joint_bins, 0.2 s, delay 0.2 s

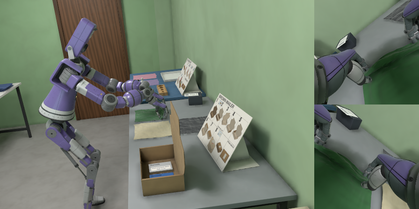R joints 73 18 -53 67 21 -62 43, 655 -100 16, 2 0 -100, 100 -2 2, 15, tips 16 28 124, 21 57 126, 4 59 125, -12 56 122. L joints 70 11 -44 64 16 -62 35, 660 80 16, 2 0 -100, -100 2 -2, 14, tips 15 -30 125, 21 -59 125, 4 -59 125, -13 -56 122. Torso joints 444. Base. Camera 483 -2033 779, 7 94 -33, 99 -10 -9

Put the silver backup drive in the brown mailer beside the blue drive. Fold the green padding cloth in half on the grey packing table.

128 128 128 128 128 128 128 0 128 131 128 128 126 127 128 126 128 128 126 129 128 128 128 128 128 128 128 0 129 127 128 128 131 128 128 130 128 128 131 127 128 128 128 128
